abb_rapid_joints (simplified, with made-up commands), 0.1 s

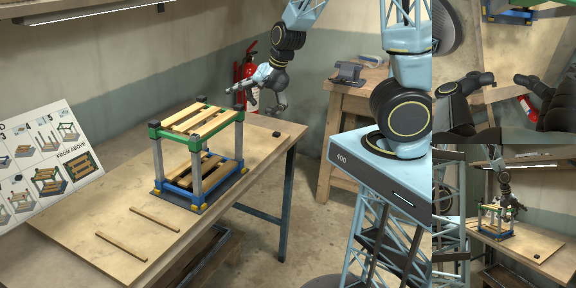R joints 35 6 -39 143 23 14 -36, 206 -438 221, 12 -31 -94, 50 -80 33, 36, tips 0 -31 158, 30 125 157, 0 28 160, -30 125 156. Torso joints 564. Base. Camera 831 584 718, -36 -81 -47, -91 41 -2
MoveAbsJ [35.0,6.2,-38.8,142.8,23.4,13.6,-36.3], v10, fine, tool0;
g_MoveTo 35.9;
Set_thumb [0.0,-30.8,157.8];
Set_index [30.3,125.2,156.5];
Set_middle [0.0,28.5,159.9];
Set_ring [-30.3,125.1,156.4];
Set_torso [564.4];
Set_base [0.0,0.0,0.0];

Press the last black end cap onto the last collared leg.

MoveAbsJ [41.7,7.8,-33.7,143.6,31.2,10.4,-45.3], v300, fine, tool0;
Set_thumb [0.0,-31.0,157.3];
Set_index [30.3,125.2,156.7];
Set_middle [0.0,28.4,160.0];
Set_ring [-30.3,125.5,155.6];
Set_base [-0.1,0.0,0.0];
